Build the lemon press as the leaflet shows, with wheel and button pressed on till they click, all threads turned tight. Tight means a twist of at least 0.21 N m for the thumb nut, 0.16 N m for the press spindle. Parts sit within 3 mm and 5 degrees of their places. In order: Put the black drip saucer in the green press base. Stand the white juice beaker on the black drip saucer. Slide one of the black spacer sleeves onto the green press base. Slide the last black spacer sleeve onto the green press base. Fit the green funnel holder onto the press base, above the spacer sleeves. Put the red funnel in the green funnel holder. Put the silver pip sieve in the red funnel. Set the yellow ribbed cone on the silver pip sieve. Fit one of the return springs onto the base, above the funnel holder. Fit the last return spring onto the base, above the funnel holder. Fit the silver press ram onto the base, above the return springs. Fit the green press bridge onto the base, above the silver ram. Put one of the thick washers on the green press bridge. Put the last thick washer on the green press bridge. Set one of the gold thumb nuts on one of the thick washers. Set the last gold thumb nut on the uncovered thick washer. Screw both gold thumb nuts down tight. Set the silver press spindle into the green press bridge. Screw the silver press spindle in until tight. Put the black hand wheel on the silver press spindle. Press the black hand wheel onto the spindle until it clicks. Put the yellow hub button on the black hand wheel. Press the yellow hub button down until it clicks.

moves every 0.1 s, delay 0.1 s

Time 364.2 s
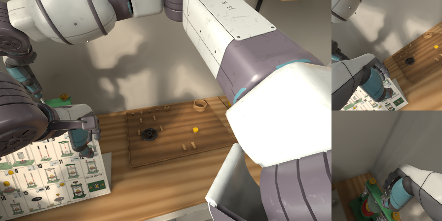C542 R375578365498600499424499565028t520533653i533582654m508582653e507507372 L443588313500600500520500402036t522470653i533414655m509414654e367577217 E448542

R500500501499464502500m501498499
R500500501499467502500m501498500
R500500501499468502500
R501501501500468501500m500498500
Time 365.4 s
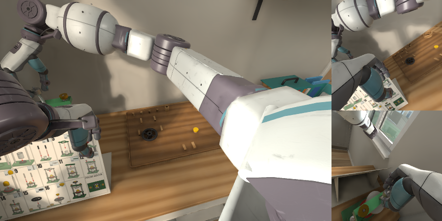C542 R376578366495600498445495416028t520533653i533582654m509581653e498550374 L443588313500600500520500402036t522470653i533414655m509414654e367577217 E448542

R498500499503451499500i500497501m500497501
R499500498502470498500t501506500i500495500m500496500
Rt501501500i500494500m500495500
R501499500i500494500m500495500
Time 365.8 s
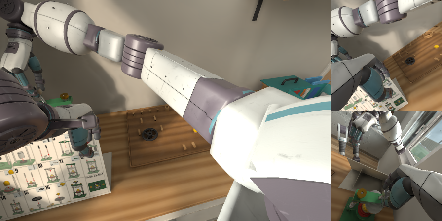C542 R376578366495600497499497400023t522535654i534578655m509577654e478548364 L444588313500600500520500402036t522470653i533414655m509414654e368577218 E448542

Ri500494500m499500500
R500499500500505499500t500510498i499497499m500497499
R500500501500525499500t501519495i498494497m500493497e528503517
R501500501499544498500t502521494i498493497m500492497
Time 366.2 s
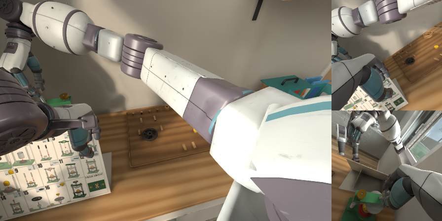C542 R376578366497600498491498400020t522535654i534575655m509575655e477547364 L444588313500600500520500402036t522470653i533414655m509414654e368577217 E448542

R503499500498552499500
R502499500498552500500t502522493i498489496m499491496e560501525
R502499499498547501500t503523493i498488496m499489495
R502499498498543501500t503524493i498487496
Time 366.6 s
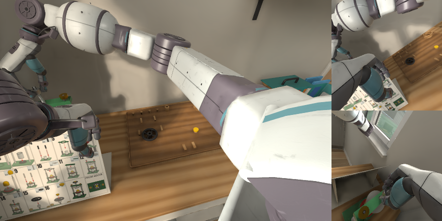C542 R376578366498600499426498433018t521538653i534576655m509576654e499549374 L444588313500600500520500402036t522470653i533414655m509414654e367577217 E448542

R501499498498541500500t504524492e534490509
R501499498498538500500
R501499497499536500500e517484504
R501499497499537500500e511479503
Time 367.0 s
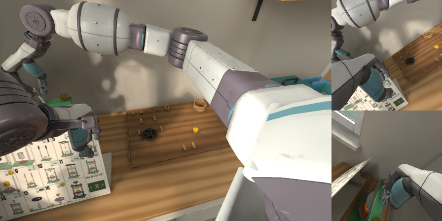C542 R376579367497600498401497486018t520538653i534576655m509576654e513546379 L443589313500600500520500402036t522470653i533414655m509414654e367578217 E448542

R500499497499537500500
R500499497499537499500
R500499497499539499500e485485496
R499499497499543499500
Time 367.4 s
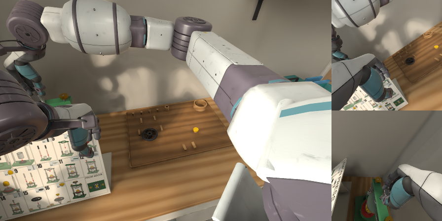C542 R376578366497600497409498541018t520538653i534576655m508576654e515539379 L443588313500600500520500402036t522470653i533414655m509414654e367578217 E448542

R499499497499546498500
R499499497499549498500e459487487
R498499497499553497500
R498499497499555497500e445492478
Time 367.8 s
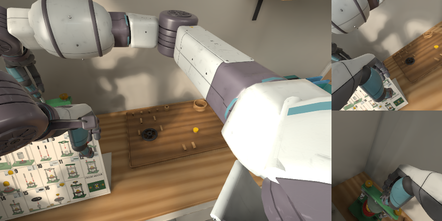C542 R376579366495600497457501590018t521538653i534576655m508576654e503534376 L443588313500600500520500402036t522470653i533414655m509414654e367578217 E448542

R498500497499555497500e444480473
R498500497499554497500e449462469
R497500497499555497500t504518495i498490497m500492497e450454463
R498500498499555497500t501506499i499497499m500497499e451458459 Le500500500
